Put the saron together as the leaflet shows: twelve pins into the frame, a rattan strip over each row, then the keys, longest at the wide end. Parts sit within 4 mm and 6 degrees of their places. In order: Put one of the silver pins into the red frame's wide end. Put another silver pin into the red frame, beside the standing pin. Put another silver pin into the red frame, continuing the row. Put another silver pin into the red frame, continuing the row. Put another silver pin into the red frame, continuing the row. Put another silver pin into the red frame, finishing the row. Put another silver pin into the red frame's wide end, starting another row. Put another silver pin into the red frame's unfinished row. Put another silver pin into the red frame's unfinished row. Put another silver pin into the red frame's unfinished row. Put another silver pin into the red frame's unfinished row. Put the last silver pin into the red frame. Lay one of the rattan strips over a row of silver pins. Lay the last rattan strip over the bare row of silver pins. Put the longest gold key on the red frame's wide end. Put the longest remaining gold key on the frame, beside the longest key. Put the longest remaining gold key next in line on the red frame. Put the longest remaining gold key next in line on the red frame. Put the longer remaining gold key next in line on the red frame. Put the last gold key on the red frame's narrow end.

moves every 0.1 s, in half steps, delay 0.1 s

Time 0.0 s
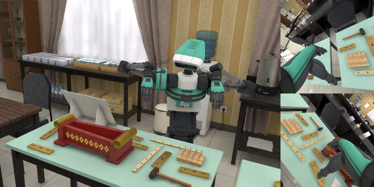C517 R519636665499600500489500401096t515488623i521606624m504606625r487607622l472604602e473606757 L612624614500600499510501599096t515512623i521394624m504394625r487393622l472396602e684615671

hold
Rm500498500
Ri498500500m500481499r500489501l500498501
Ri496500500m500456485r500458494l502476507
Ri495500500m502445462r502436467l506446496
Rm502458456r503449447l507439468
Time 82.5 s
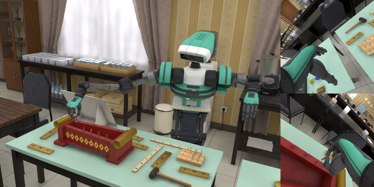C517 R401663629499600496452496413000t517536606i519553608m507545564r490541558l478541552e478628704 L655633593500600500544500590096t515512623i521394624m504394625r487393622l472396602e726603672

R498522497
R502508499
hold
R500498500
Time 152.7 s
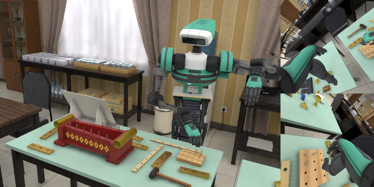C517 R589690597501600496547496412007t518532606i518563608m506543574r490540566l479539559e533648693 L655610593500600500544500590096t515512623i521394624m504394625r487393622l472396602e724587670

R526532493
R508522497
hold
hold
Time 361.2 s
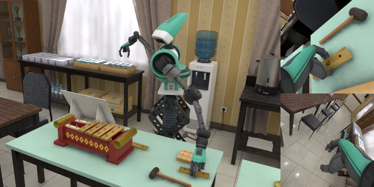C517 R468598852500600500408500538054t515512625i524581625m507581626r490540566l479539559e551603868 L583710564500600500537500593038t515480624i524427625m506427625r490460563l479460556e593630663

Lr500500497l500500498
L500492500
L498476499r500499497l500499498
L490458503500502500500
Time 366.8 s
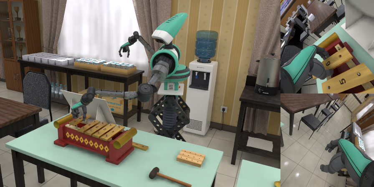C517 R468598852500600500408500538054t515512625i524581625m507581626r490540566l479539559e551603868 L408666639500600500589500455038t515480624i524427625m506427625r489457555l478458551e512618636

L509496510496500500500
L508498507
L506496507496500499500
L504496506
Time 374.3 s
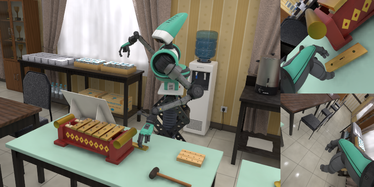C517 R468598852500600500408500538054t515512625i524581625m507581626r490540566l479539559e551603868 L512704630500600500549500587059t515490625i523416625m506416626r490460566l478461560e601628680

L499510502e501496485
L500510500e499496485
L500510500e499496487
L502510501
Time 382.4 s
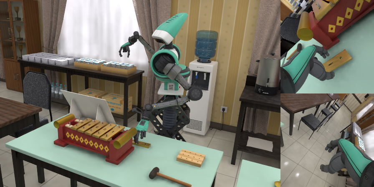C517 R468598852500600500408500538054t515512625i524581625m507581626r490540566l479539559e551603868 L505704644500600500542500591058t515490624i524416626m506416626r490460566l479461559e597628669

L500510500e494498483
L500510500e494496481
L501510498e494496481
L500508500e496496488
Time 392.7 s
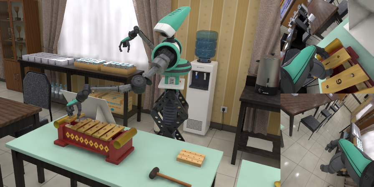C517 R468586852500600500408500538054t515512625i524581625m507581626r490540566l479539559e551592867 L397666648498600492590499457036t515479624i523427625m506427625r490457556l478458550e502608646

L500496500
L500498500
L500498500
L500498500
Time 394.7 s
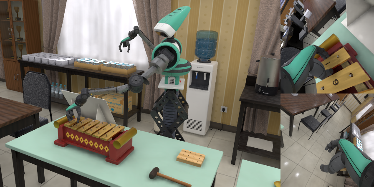C517 R468586852500600500408500538054t515512625i524581625m507581626r490540566l479539559e551592867 L397674648503599490590493457036t515479624i523427625m506427625r490457556l478458550e498608651

L502494501
hold
hold
L502498501t501481495i500510498m500510497
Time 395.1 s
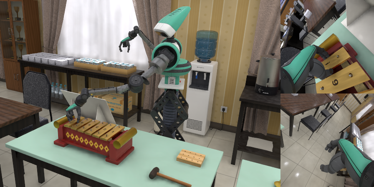C517 R468586852500600500408500538054t515512625i524581625m507581626r490540566l479539559e551592867 L397674648502599490590494457036t515479624i523427625m506427625r490457556l478458550e498608651

Lt500501500i500501500m500501500
Li500499500m500499500
L502494501t500501500i499498500m500498500
R500500500 L502482501t500500499i500498500m500498500
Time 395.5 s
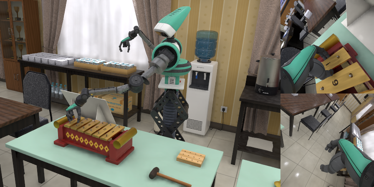C517 R468586852500600500408500538054t515512625i524581625m507581626r490540566l479539559e551592867 L397674648502599490590494457041t515482624i524426626m506426626r490457556l478458550e498608651

L504464501t500501500i500497500m500497500
L514450509501500498500t500506500i500495500m500495500r500502504l500501503
L528444521t500505501i500497500m500497500
L548444537503500499500t500502500r500502507l501502506
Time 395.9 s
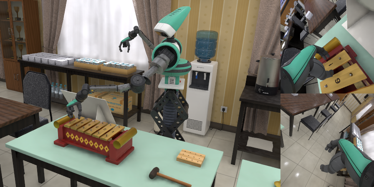C517 R468586852500600500408500538054t515512625i524581625m507581626r490540566l479539559e551592867 L399665649502599490590493457048t514485624i523422626m506421626r490458557l478459552e500608648

L567446550504500501500r500500504l500501503
L577446558506500500500r500500504l501502503
L579446559r500500502l501501503
L577446558506500500500r500500502
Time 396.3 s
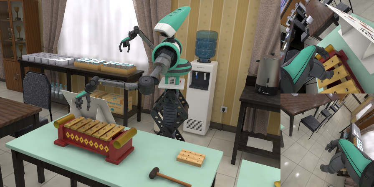C517 R468586852500600500408500538054t515512625i524581625m507581626r490540566l479539559e551592867 L413654660501600492590496457049t515485624i523421626m506421626r490459563l478461557e513606636

L577446558r500500502
L577446558505500498500l500500501e540444459
L577446558505500498500r500501501l500500501e535438464
L576446560507500498500r500501501e534448472
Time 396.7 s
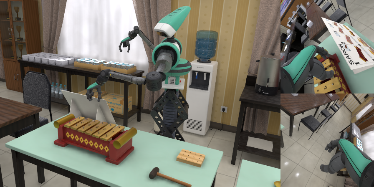C517 R468586852500600500408500538054t515512625i524581625m507581626r490540566l479539559e551592867 L429642672500600495590497457049t515485624i523421626m506421626r490459565l479461559e524597626

L576448560e532474482
L573448557504500500500
L566454552504500500500
L550462538504500500500
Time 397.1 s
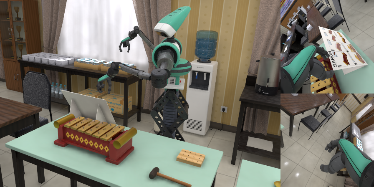C517 R468586852500600500408500538054t515512625i524581625m507581626r490540566l479539559e551592867 L445631685500600498590500457049t515485624i523421626m506421626r490460566l479461559e531591622

L535474526
L519488513
hold
hold
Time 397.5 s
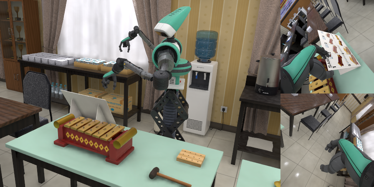C517 R468586852500600500408500538054t515512625i524581625m507581626r490540566l479539559e551592867 L451627690500600499590500457049t515485624i523421626m506421626r490460566l479461560e534594622

hold
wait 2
L498500499
hold
hold
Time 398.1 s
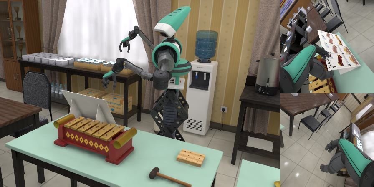C517 R468586852500600500408500538054t515512625i524581625m507581626r490540566l479539559e551592867 L451627690500600500590500457049t515485624i523421626m506421626r490460566l479461560e534593622

hold
hold
hold
hold
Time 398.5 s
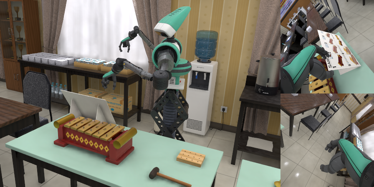C517 R468586852500600500408500538054t515512625i524581625m507581626r490540566l479539559e551592867 L451627690500600500590500457049t515485624i523421626m506421626r490460566l479461560e534593622

hold
hold
hold
hold
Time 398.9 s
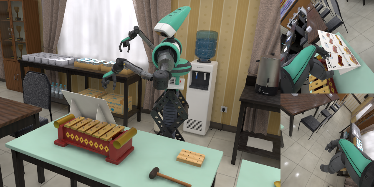C517 R468586852500600500408500538054t515512625i524581625m507581626r490540566l479539559e551592867 L451627690500600500590500457049t515485624i523421626m506421626r490460566l479461560e534593622

done
